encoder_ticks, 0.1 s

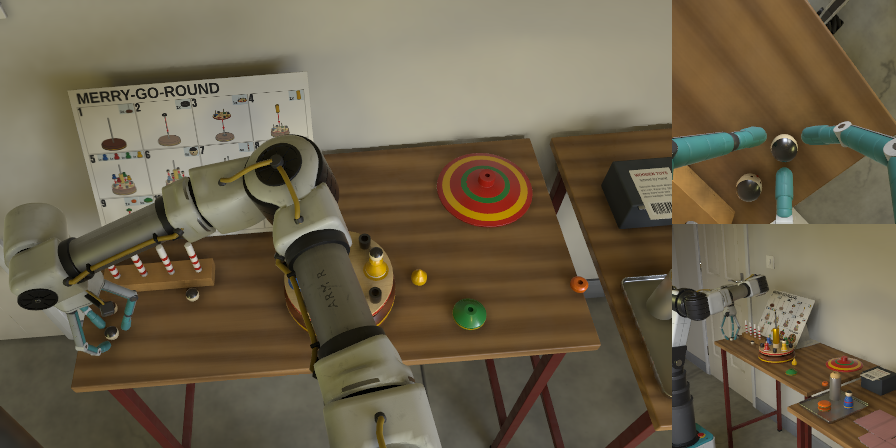R joints 103 -2 -104 96 94 -75 -7, 498 194 19, 0 0 -100, -24 97 0, 35, tips 0 -24 199, 21 12 199, -21 12 199. Torso joints 262. Base. Camera -40 -152 979, 58 -7 -81, -18 -98 -4
3215,2027,860,3144,3120,1194,1968,35,0,-24,199,21,12,199,-21,12,199,262,0,0,2048

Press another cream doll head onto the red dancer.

3214,2027,859,3145,3117,1195,1969,35,0,-24,199,21,12,199,-20,12,200,262,0,0,2048
